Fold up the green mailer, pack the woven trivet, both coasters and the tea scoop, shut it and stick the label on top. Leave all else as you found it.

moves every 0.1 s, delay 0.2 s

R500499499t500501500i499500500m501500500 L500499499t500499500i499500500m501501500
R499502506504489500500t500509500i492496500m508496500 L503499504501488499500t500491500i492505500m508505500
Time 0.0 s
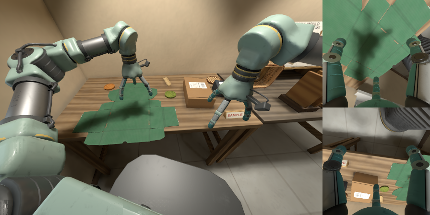C544 R557575321500600500404500528142t500418647i571541647m429541647e614522280 L466582366500600500596500472142t500582647i571459647m429459647e407534329

R498506518510472499500t500512500i490494500m510494500 L507500512502470497500t500488500i490506500m510506500
R497511529515458497500t500511500i491494500m509494500 L510501518503454495500t500489500i490506500m510506500
R496513534518451494500t500508499i491495499m509495499 L512502522502446493500t500492500i491505500m509505500
R496513535518449492500t500506500i491495500m509495500 L512503523501444492500t500494500i490506500m510505500
R495512535519449489500t500505500i491495500m509495500 L512502523501444492500t500495500i490506500m510505500
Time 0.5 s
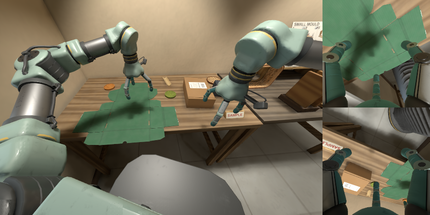C544 R556578330500599514401502487121t500432647i559534647m441534647e613523281 L469582372504600503599495516121t500569647i559466647m441466647e409537331

R495512535519450486500t500506500i490494500m510494500 L512502522500444491500t500495500i490505500m510505500
R494513535519451483500t500507500i490494500m510494500 L513502522499444491500t500493500i490506500m510506500
R494513535519452481500t500508500i490494500m510494500 L513502522498444490500t500492500i490506500m510506500
R494513535519453479500t500508500i490494500m510494500 L513502523497444489500t500492500i490506500m510506500e518522509
R496510527515463482500t500508500i490494500m510494500 L514502523497444488500t500492500i490506500m510506500e518523508
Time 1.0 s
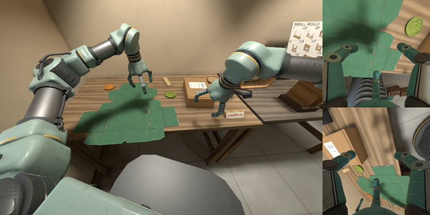C544 R553584346499591541439532428092t500442647i545526647m455526647e612526283 L474584382512599509552486584091t500559647i544475647m456474647e414544334

R498505515509479489500t500508500i491495500m509495500 L514502522496444487500t500491500i491505500m509505500
R499501505504492495500t500508500i495497500m504497500 L514502521495445487500t500491500i495503500m504503500
Rt500511500i496498500m504498500 L514501521494445486500t500489500i497502500m503502500
Rt500504500i498499500m502499500 L514502522493446485500t500499499i498501499m502501499
Rt500506499i489494497m511494497 L514503522492446484500t500493499i489506497m512507497
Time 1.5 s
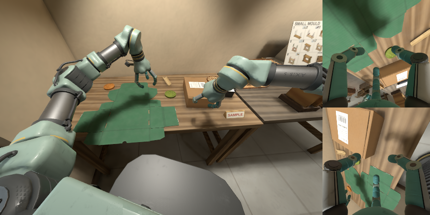C544 R552586354498585552472550418067t500454647i534520647m466520647e611527284 L480585393520597516470490595067t500545647i534481647m466480647e421552337

Rt500504500i499500500m501500500 L515503522490446483500i499500500m501501500e521512505
Rt500507499i493496498m507496498 L515502522490446483500t500495500e522509505
Rt500503500i505502501m496502501 L515502522489447482500i501499501m498499501e521505505
L515502521488448482500t500498500i503499500m497498500e522506504
L512502516490459485500e516504502
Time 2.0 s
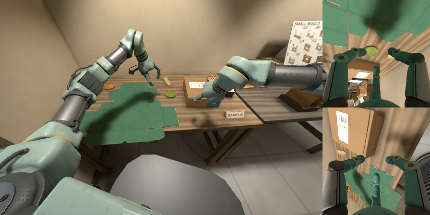C544 R552586354499585553471550418052t500463646i528516646m472516646e611527284 L487587403528593522411517543058t500539646i531482647m469482647e429557339

L507500509494475491500i502499500e512502502
hold
R500499498
hold
hold
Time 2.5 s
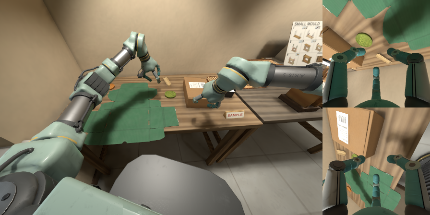C544 R552587354499585552471550418059t500462646i533518647m468518647e611527284 L490587408532591525405531506059t500537646i532481646m467481646e432558339

hold
L500498498
R501498498 L500497497
hold
hold
R500498498
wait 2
B501499503
B503496513
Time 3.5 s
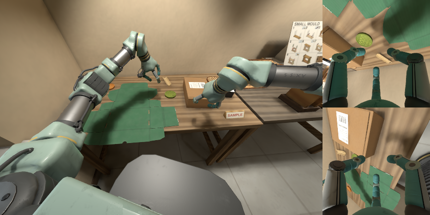C544 R552586354499585552471550418059t500462646i533518647m468518647e611527284 L490587408532591525405531507059t500537646i532481646m467481646e432558339

B506492528
B510489542
B513486553
B515483563
B517481570
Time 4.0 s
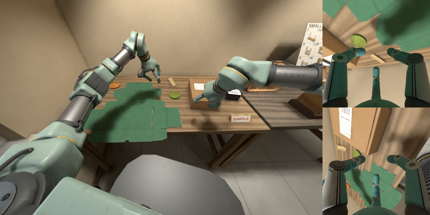C544 R552586354499585553471550418059t500462646i533518647m468518647e611527288 L490587408532591525405531507059t500537646i532481646m467481646e431558339

B518480574
B518480574
B518481571
B517482566
B514484558
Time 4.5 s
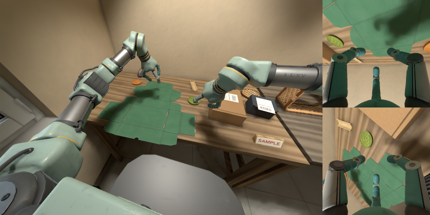C544 R552586354499585552471550418059t500462646i533518647m468518647e611527288 L490587408532591525405531507059t500537646i532481646m467481646e430558338

B511487547
B508491534
B505495520
hold
hold
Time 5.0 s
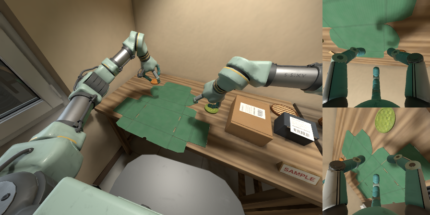C544 R552586353499585552471550418059t500462646i533518647m468518647e611527284 L490587408532591525405531507059t500537646i532481646m467481646e431558339

hold
hold
hold
R502520503 L499520501
R504541506 L498541502
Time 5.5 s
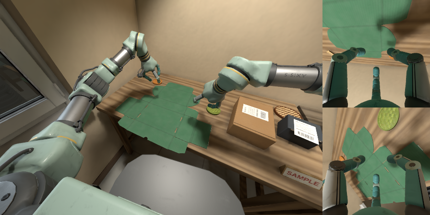C544 R552586354499585553471550418059t500462646i533518647m468518647e611527284 L490587408532591525405531507059t500537646i532481646m467481646e432558339

R505557508 L497557503
R505558508 L498558503
R504550506 L498549502501499500500
R503540503 L499539500
R502529501501499500500 L499528499
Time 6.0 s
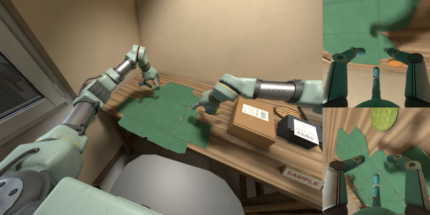C544 R554605357499585552471550418059t500462646i533518647m468518647e612541287 L489606409532591525405531506059t500537646i532481646m467481646e431571337

R501521499 L500521499
R501512499 L500512499
hold
R500500499
R500500499i500501500 Lt500501501
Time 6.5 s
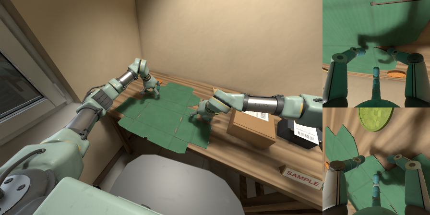C544 R554616358498585553472550418059t500462646i532518646m468518647e612548288 L489617410532591526405531506059t500537646i532481646m467481646e432576336

hold
Lt500502501
Ri501502501
R499499498i501503501
R496499493e500497500 L502500494
R494498487 L503499491t500503501
R494498487 L503499490
R496498490i502504501
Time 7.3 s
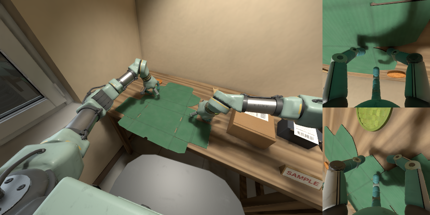C544 R554616357498585553472550418058t500462646i532517646m468518647e612547288 L489617409531591526405531506059t500537646i532481646m467481646e431576336

hold
L501500497
hold
hold
B499500500
B490502500
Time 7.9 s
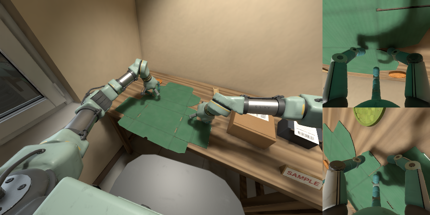C544 R552616354498585553472550418059t500462646i532519647m468518647e612546288 L490616408531591527405531506060t500538647i532481646m467481646e430576336

B476505500
B464508500
Ri502507501 B462508500
Lt500505501 B471506500
Ri501502500 Lt500501500
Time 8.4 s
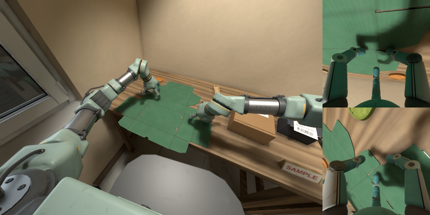C544 R552616353498585553472550418059t500462646i532518647m468518647e610546285 L489616406531591526405530506059t500537647i532481646m467481646e428577333

Ri500499499
Ri499497499 Lt500499499
Ri500498500
hold
Ri503501502 Lt500502501
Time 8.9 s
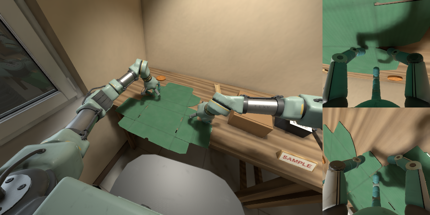C544 R553616354498585552472550418057t500462646i530518645m468518647e611546288 L490617408531592526405531506059t500536646i532481646m467481646e430576336

hold
Lt500502501
Ri500501500 Lt500502501
hold
hold
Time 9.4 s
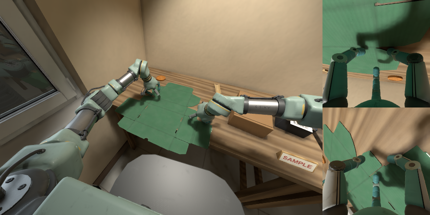C544 R552616354498585553472550418059t500462646i532518647m468518647e612546288 L490616407531591526405531506059t500537646i532481646m467481646e430577336

R503496507500497502500 L501483489500502502500t500508501i505497500m496498500
R506494515499493505500 L502469477500505504500t500518500i512493500m489493500
R507493516498484513500 L503470460501508507500t500520499i516491500m485491500
R507493511498476519500 L502485445500510509500t500512499i512493500
R506493507500473523500 L502498439500511510500
R506493505503473524500 L502502441499511510500
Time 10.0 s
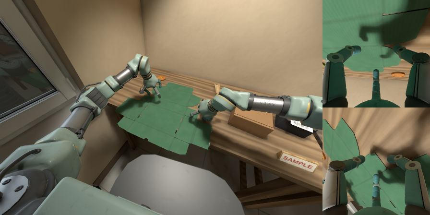C544 R554615358480585548480545413059t500462646i532519647m468518647e617550283 L490609396527593524404524513092t500556646i546473647m454473647e425572335

R504493504504477522500 L502504443499511510500t500499500
R503495502504485515500 L502504440498512510500
L502504434498513511500
L501504430498513511500
L501505433498513510500
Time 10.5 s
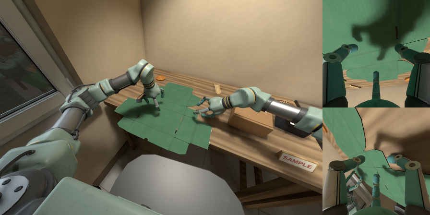C544 R554612360445573540494544411059t500462646i533519647m468518647e623560276 L491611370516597520405510530096t500556646i548472647m452472646e418571334

L501511449498510508500
R497499500 L502517468498507506500
R489499504 L502520486
R480499508 L502519495e503505500
R475498511 L501511500
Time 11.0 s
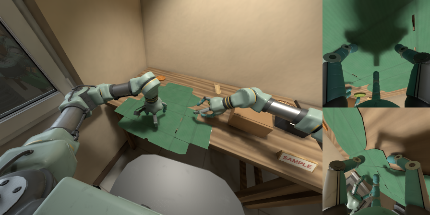C544 R553612361445573540494545411059t500462646i533519647m468518647e622560277 L491616350507598516409500542096t500556646i548472647m452472646e419572334

R475496511 L500506501498500500500
R481489508 L500505502494500502500
R486482506 L501505502490500505500i501498501
R486475506500500499500 L501505503488500507500m500500501
R481473509499500499500 L501505502488500507500i502498501
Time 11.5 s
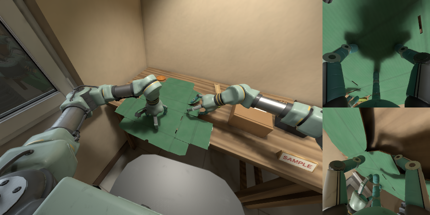C544 R545610365445573540494545411060t500462646i534520647m468518647e617558284 L492618351506599509410501543095t500556646i548473646m452472646e420571335

R474475511498500497500i498498499 L501505501
R469481513498500496500i497498499
R466489515498500494500 Lm499500501
R465498515497501493500i497498499
R465506516497501493500
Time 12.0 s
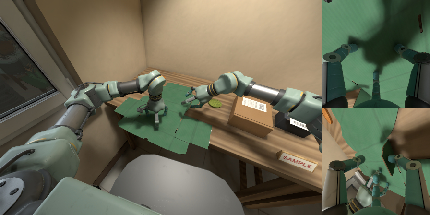C544 R534601370448577538496543410060t500462646i534520647m468518647e608551292 L492619351501600499410501543095t500556646i549472647m452472646e424569336

R468513514497501493500i497498499 Lm498499501
R473518512497501494500i497498500
R478520509498501495500
R484519506498500496500
R490516504499500497500
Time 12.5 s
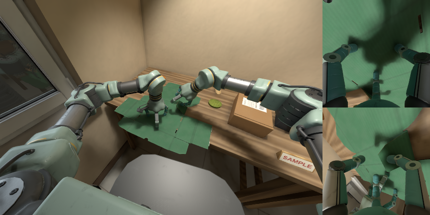C544 R521607376457583535499538408058t500462646i531518646m468518647e592550302 L493619351501600499410501543096t500556646i548472647m452472647e424569336

R495509502499500498500
Ri500501500
Ri501501500 Lm497499501
hold
Ri502501501
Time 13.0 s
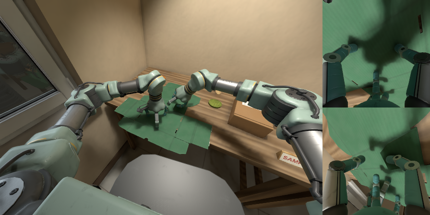C544 R519611377459585534500537407058t500462646i531517646m468518647e587551304 L492619351501600499410501543096t500556646i548472647m452472647e424569336

R501496499i502502501
R503484498501500501500i502502501 L500505499
R506471497 L500506499
R510463495501500502500i502501500 Li502499500
R513461494501500503500 L500507499m496499500
R515463492501499503500i500500499
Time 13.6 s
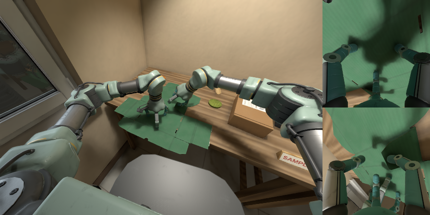C544 R520603377458584535500538407059t500462646i533519647m468518647e590547302 L493619351501600500410501543096t500556646i548472647m452472647e424569336

R519467496504499506500i499499500
R526477509511499514500
R532491522518500522500 L499506499499500502500
R533511525519500526500 Li502499501
R528528521517500524500 Lm496499501
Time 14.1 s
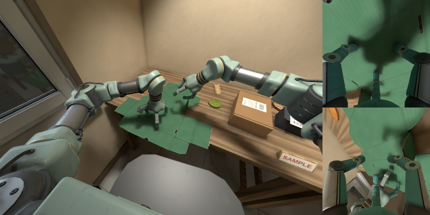C544 R529591379446573543495547412059t500462646i532519647m468518647e602549296 L493619351501600499410501543096t500556646i548472646m452472646e424569337

R519544512512500518500 Lt500501501
R509547504508500512500
R500534494 L499507499
R495513488
R493490485500500501500 L499507499m495498501
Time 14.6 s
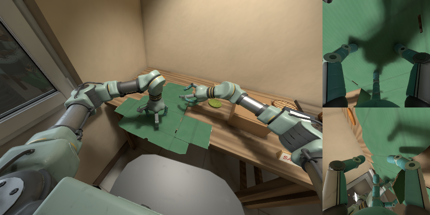C544 R535606384430549553481559421059t500462646i532519647m468518647e607575289 L492619351501600499410501543096t500556647i548472647m452472646e424569336

R492477483499499501500e510483497 Lt500500499
R491471481498499501500
R489472478
R488475473500499501500i497503499 Li502499500
R486478468503498502500i497504499 Lm494498501
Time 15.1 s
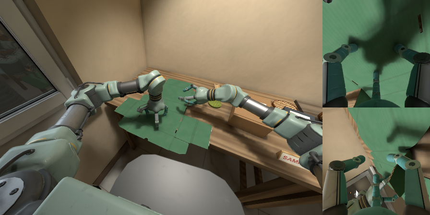C544 R533599377429548552481558421060t500462646i536514647m468518647e612569287 L492619351501600499410501543096t500556646i549472647m453472647e424569336

R485483464505498503500i495507499
R483489462506497504500i495508500 Lm493499501
R483495461506497504500i495510500 Lm492499501
R484500464505497504500i496511501 Li500498500
R489503475503498503500i498510501 Lm492499500
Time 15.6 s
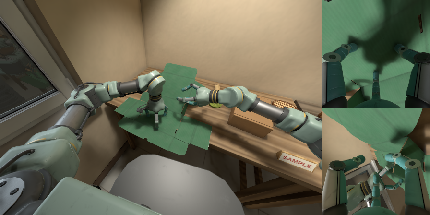C544 R527591364426541554482564426057t500462646i533512645m468518647e619567281 L492619351501600499410501543096t500556646i549472647m453472647e424569336

Ri500512501
Ri502512501 Lm492498500
hold
Ri504510501 L500506500499499502500m492499500
Ri506510502 Li500498500
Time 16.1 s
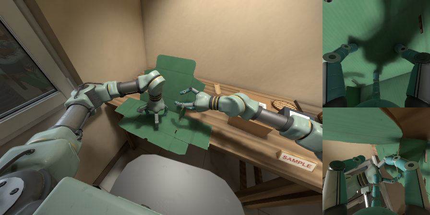C544 R525591358424537554482567428056t500462646i527518645m468518647e621569278 L492619351501600499410501543096t500556646i549472646m452472646e424569337

Ri507509502 Lm491499500
R500499499i508509502 Lt500500501m491499501
R502486500i508509501
R506477495497500500500i509508501
R512480476492498497500
